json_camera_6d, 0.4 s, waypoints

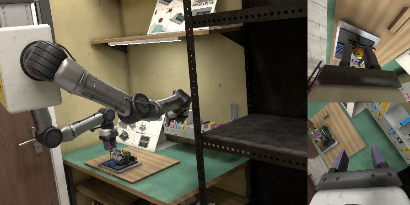R 102 88 1721, -12 58 81, 95 -16 25, 62. L -230 234 1887, 10 98 19, 58 -21 79, 34. Base. Camera 678, -10 -98 -20
{"right": {"position": [0.102, 0.088, 1.721], "rotation": [-0.272, -0.799, 0.536, 0.955, -0.155, 0.253], "gripper": 0.062}, "left": {"position": [-0.230, 0.234, 1.887], "rotation": [-0.811, -0.027, 0.584, 0.575, -0.214, 0.789], "gripper": 0.034}, "base": [0.000, 0.000, 0.000]}

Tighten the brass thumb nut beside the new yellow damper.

{"right": {"position": [0.102, 0.088, 1.721], "rotation": [-0.272, -0.799, 0.536, 0.955, -0.155, 0.253], "gripper": 0.062}, "left": {"position": [-0.229, 0.234, 1.886], "rotation": [-0.970, 0.144, -0.194, -0.217, -0.171, 0.961], "gripper": 0.017}, "base": [0.000, 0.000, 0.000]}
